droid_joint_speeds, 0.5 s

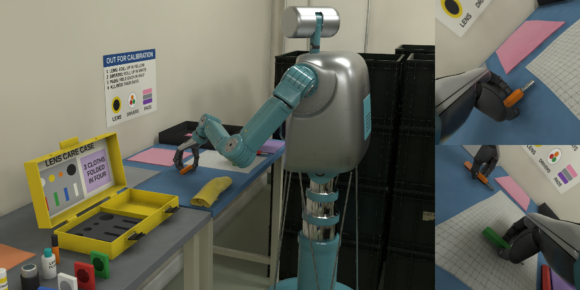R joints 51 26 -87 122 9 -96 88, 376 -52 838, 0 0 -100, 100 1 0, 18, tips 15 31 124, 21 63 124, 4 63 125. L joints 38 25 -47 99 12 -78 50, 526 144 836, -1 0 -100, -100 -4 1, 36, tips 15 -21 124, 21 -72 125, 4 -73 125. Torso joints 325. Base. Camera -371 1905 1462, 38 -89 -26, -92 -40 1

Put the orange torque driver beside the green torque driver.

[0.00, 0.00, 0.00, 0.00, 0.00, 0.00, 0.00, 0.97, 0.000, 0.000, 0.000, 0.000, 0.000, 0.000, 0.000, 0.000, 0.000, 0.00, 0.00, 0.00, 0.00, 0.00, 0.00, 0.00, 0.87, 0.000, -0.027, 0.000, 0.000, 0.015, 0.000, 0.000, 0.027, 0.000, 0.000, 0.000, 0.000, 0.000]
